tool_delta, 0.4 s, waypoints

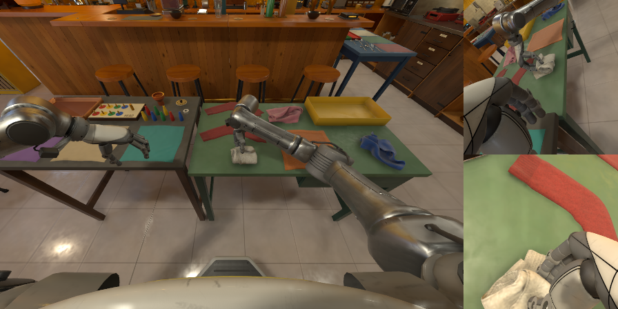R 48 575 508, 16 86 -49, -27 52 81, 13, tips 17 37 133, 24 67 133, 7 67 134, -12 65 131. L -341 416 328, 0 100 0, -87 0 -50, 69, tips 12 -8 134, 25 -94 135, 7 -93 135, -11 -94 131. Base. Head 0 50. Camera 1415, 0 77 64, 100 0 0

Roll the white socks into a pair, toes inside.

R501503499481500500495t500508498i500500501m500500500r501501500 L500500500500500500501t500500500i500500500m500500500r500500500 B500500500
